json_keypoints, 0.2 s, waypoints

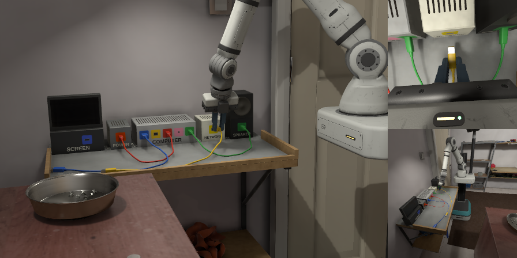R 437 -282 63, -1 -32 -95, -100 0 1, 13. Base. Camera 921 1328 442, -23 -95 -22, -97 25 -3
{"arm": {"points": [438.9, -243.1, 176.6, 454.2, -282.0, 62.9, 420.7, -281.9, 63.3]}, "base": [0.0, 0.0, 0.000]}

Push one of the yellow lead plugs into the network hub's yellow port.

{"arm": {"points": [439.2, -245.8, 168.2, 447.8, -284.5, 54.5, 427.5, -284.5, 54.8]}, "base": [0.3, 0.0, 0.000]}
